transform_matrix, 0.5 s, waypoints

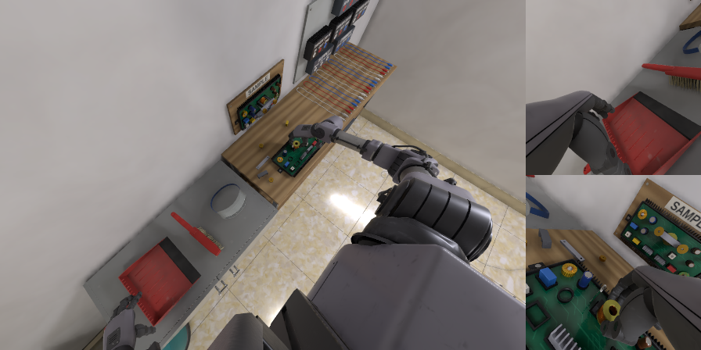R 388 -525 864, 3 6 -100, 97 25 4, 30, tips 15 24 124, 22 69 125, 5 69 125, -12 43 56, -28 40 51. L 345 373 974, 6 7 -100, -98 17 -5, 96, tips 15 12 123, 26 -105 124, 5 -106 125, -16 -106 122, -40 -102 103. Base. Camera 197 -42 1666, 24 -27 -93, -75 -66 0
right matrix: -0.255 0.967 0.029 0.388 0.966 0.253 0.061 -0.525 0.051 0.043 -0.998 0.864; gripper: 0.030; thumb: 0.015 0.024 0.124; index: 0.022 0.069 0.125; middle: 0.005 0.069 0.125; ring: -0.012 0.043 0.056; little: -0.028 0.040 0.051
left matrix: -0.164 -0.985 0.057 0.345 -0.984 0.167 0.069 0.373 -0.077 -0.045 -0.996 0.974; gripper: 0.096; thumb: 0.015 0.012 0.123; index: 0.026 -0.105 0.124; middle: 0.005 -0.106 0.125; ring: -0.016 -0.106 0.122; little: -0.040 -0.102 0.103
base: 0.000 0.000 0.000

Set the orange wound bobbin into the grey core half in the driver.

right matrix: -0.254 0.967 0.029 0.388 0.966 0.252 0.061 -0.525 0.052 0.044 -0.998 0.869; gripper: 0.035; thumb: 0.015 0.021 0.124; index: 0.023 0.073 0.125; middle: 0.005 0.073 0.125; little: -0.027 0.039 0.052
left matrix: -0.164 -0.985 0.057 0.345 -0.983 0.167 0.069 0.373 -0.077 -0.045 -0.996 0.975
